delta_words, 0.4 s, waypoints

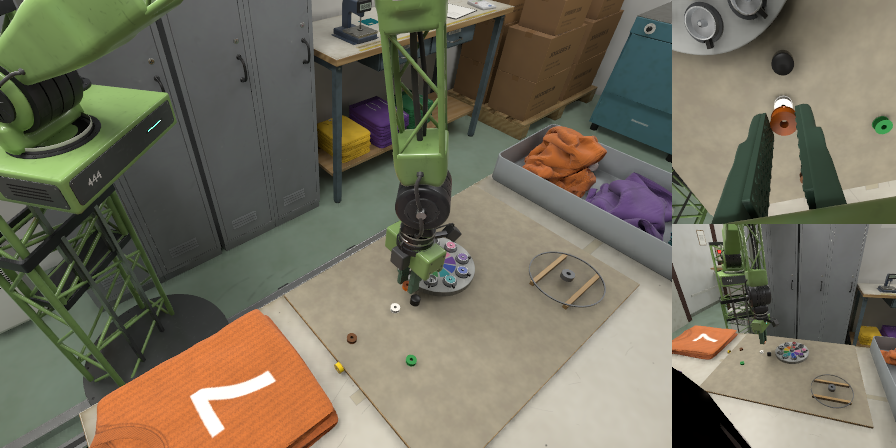R 143 660 515, 0 100 0, 58 0 -81, 20. Base. Camera 741, 0 68 73, 100 1 0

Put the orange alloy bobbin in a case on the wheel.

R right 23 away 98 tipaway 0 close 5 B500500500
